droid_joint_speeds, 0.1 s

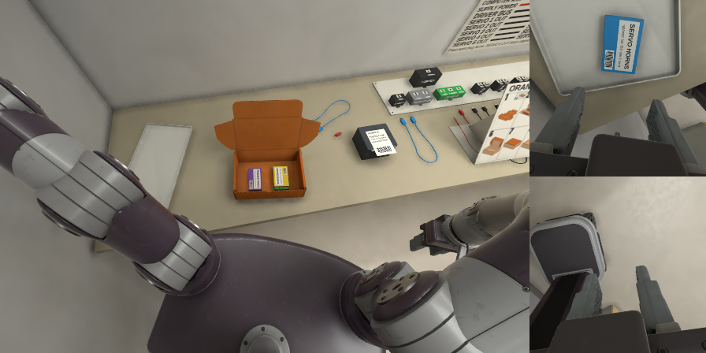R joints 43 -19 61 111 0 27 -43, 233 -351 191, 1 -1 -100, -1 -100 1, 38. L joints 69 31 26 106 0 17 -84, 186 510 112, 0 -1 -100, -26 -96 1, 67. Torso joints 749. Base. Camera 4 15 827, 47 10 -88, 22 -98 0

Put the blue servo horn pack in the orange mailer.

[0.01, 0.00, 0.00, 0.00, 0.01, 0.00, -0.02, 0.59, -0.27, 0.46, 0.12, -0.32, -0.01, -0.27, 0.45, 0.29, 0.001, 0.000, 0.000, 0.00]
